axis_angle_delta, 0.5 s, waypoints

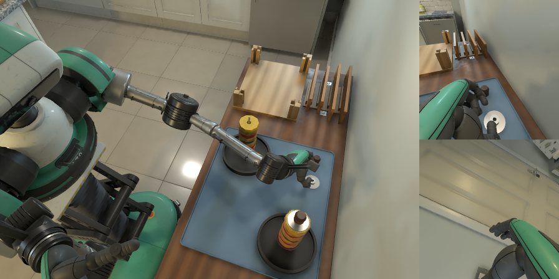R 505 -250 460, 93 32 17, 34 -93 -11, 96, tips 15 -12 123, 21 106 124, 4 106 125, -13 107 122, -28 104 102. L 751 234 48, 56 0 -83, -1 -100 0, 18, tips 17 -24 106, 17 -70 108, 6 -43 74, -10 -40 66, -21 -39 59. Base. Camera 641 -253 855, -24 53 -82, 94 34 -6

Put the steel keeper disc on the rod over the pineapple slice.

right position: -0.1 0.1 0.0; rotation: -0.47 -0.69 0.56 0.1
left position: 1.5 0.2 -4.2; rotation: -0.23 -0.44 0.87 0.6; gripper: 1.8; thumb: 0.0 0.1 0.0; index: -0.1 0.0 0.0; middle: 0.0 0.0 0.0; ring: 0.0 0.1 0.0; little: -0.1 0.0 -0.1
base: 0.0 0.0 0.0
